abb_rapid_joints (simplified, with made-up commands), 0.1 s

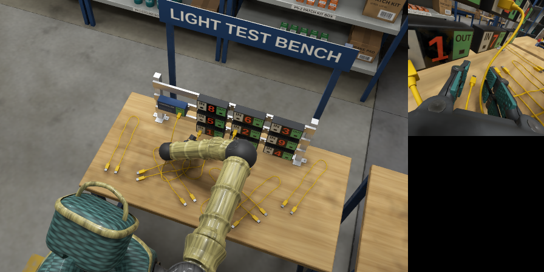R joints 86 18 48 83 45 102 147, 833 -240 889, 40 -84 -35, -90 -43 -1, 36. Torso joints 818. Base. Camera -191 -264 2591, 54 4 -84, 11 -99 3
MoveAbsJ [85.5,17.5,48.1,83.2,44.9,101.9,146.6], v10, fine, tool0;
g_MoveTo 35.9;
Set_torso [817.8];
Set_base [0.0,0.0,0.0];

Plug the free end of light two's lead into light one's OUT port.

MoveAbsJ [84.8,16.9,48.6,81.2,45.4,101.6,146.5], v80, fine, tool0;
Set_base [0.1,0.0,0.0];
